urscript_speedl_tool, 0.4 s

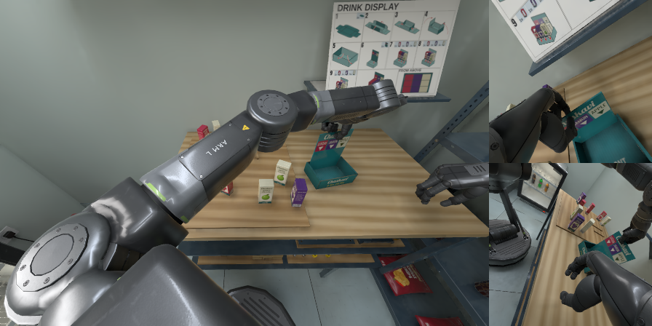R 532 410 253, 0 100 0, -94 1 34, 31, tips 15 24 124, 24 70 126, 7 70 126, -10 40 66, -22 39 60. L 327 372 507, 4 100 2, 22 1 -97, 0, tips 19 -41 105, 19 -56 107, 6 -45 63, -10 -43 56, -22 -42 51. Base. Head 35 43. Camera 543, -1 70 71, 100 2 0

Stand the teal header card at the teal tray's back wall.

speedl(in_tool([0.000, 0.000, 0.000, 0.00, 0.00, 0.00]), a=5) # right
rq_move(173) # right
set_thumb([0.000, 0.000, 0.000]) # right
set_index([0.000, 0.000, 0.000]) # right
set_middle([0.000, 0.000, 0.000]) # right
set_ring([0.000, 0.000, 0.000]) # right
set_little([0.000, 0.000, 0.000]) # right
speedl(in_tool([-0.002, 0.002, 0.013, -0.01, 0.01, -0.02]), a=5) # left
rq_move(255) # left
set_thumb([0.000, 0.000, 0.000]) # left
set_index([0.000, 0.000, 0.000]) # left
set_middle([0.000, 0.000, 0.000]) # left
set_ring([0.000, 0.000, 0.000]) # left
set_little([0.000, 0.000, 0.000]) # left
set_base([0.000, 0.000, 0.000])
set_head([0.00, 0.00])
